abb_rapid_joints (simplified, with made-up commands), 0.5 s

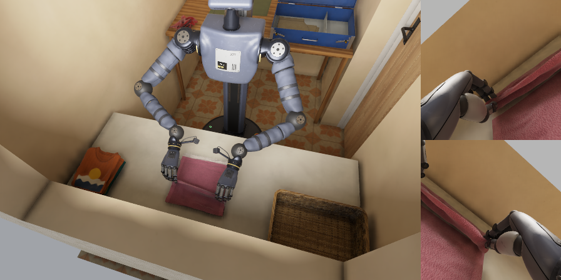R joints 53 38 -79 94 -13 -47 86, 667 -126 50, 55 8 -83, 82 12 56, 0, tips 13 45 125, 24 56 127, 4 47 125, -13 47 122, -28 49 109. L joints 47 29 -67 86 -12 -43 75, 694 103 44, 55 -8 -83, -82 12 -55, 2, tips 15 -43 122, 21 -60 125, 3 -60 126, -13 -54 122, -28 -56 109. Torso joints 657. Base. Camera 1093 234 1110, -53 -20 -82, -27 96 -6
T_ROB_R: MoveAbsJ [53.4,37.5,-79.1,93.7,-12.7,-47.3,86.0], v10, fine, tool0;
T_ROB_R: g_MoveTo 0.0;
T_ROB_R: Set_thumb [13.5,45.1,124.8];
T_ROB_R: Set_index [23.8,56.2,127.3];
T_ROB_R: Set_middle [4.3,46.8,124.9];
T_ROB_R: Set_ring [-12.6,47.2,121.6];
T_ROB_R: Set_little [-27.9,49.1,109.2];
T_ROB_L: MoveAbsJ [46.8,29.5,-66.7,85.8,-11.9,-43.3,74.5], v10, fine, tool0;
T_ROB_L: g_MoveTo 2.1;
T_ROB_L: Set_thumb [15.3,-42.7,122.0];
T_ROB_L: Set_index [21.1,-60.0,125.1];
T_ROB_L: Set_middle [3.5,-59.6,125.8];
T_ROB_L: Set_ring [-12.7,-53.7,121.8];
T_ROB_L: Set_little [-27.9,-55.9,109.5];
Set_torso [657.0];
Set_base [0.0,0.0,0.0];

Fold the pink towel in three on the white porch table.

T_ROB_R: MoveAbsJ [50.7,37.6,-78.4,93.8,-17.4,-46.9,88.5], v30, fine, tool0;
T_ROB_R: Set_thumb [19.4,81.3,106.3];
T_ROB_R: Set_index [18.5,30.2,115.8];
T_ROB_R: Set_middle [5.0,37.4,119.6];
T_ROB_L: MoveAbsJ [44.8,29.3,-66.0,85.9,-15.7,-42.6,76.4], v20, fine, tool0;
T_ROB_L: g_MoveTo 0.0;
T_ROB_L: Set_thumb [16.7,-52.3,118.5];
T_ROB_L: Set_index [20.4,-50.9,121.9];
T_ROB_L: Set_middle [4.1,-55.1,123.2];
T_ROB_L: Set_ring [-12.7,-53.6,121.8];
T_ROB_L: Set_little [-27.9,-55.8,109.5];
